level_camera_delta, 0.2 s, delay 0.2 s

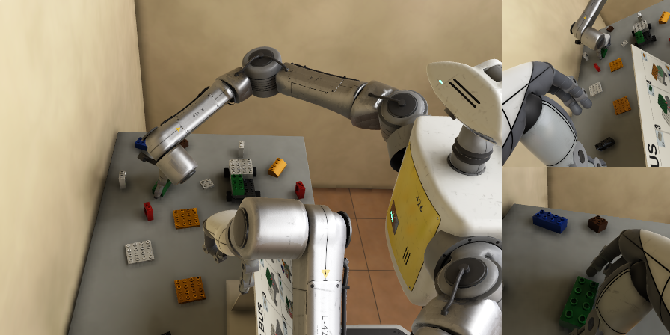R -188 1052 1115, -39 91 12, 30 0 96, 53, tips 11 3 134, 16 97 136, 7 47 80, -11 44 71. L 12 707 557, 0 100 0, 48 0 -88, 67, tips 12 -9 134, 25 -92 136, 7 -92 135, -11 -43 71. Base. Camera 1076, 4 66 75, 100 -6 0

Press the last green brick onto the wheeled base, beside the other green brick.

R500468500495500482499t500501500i500501500m500501499r500500499 L501500500500500500499t500500500i500500500m500500500r500500500 B500500500
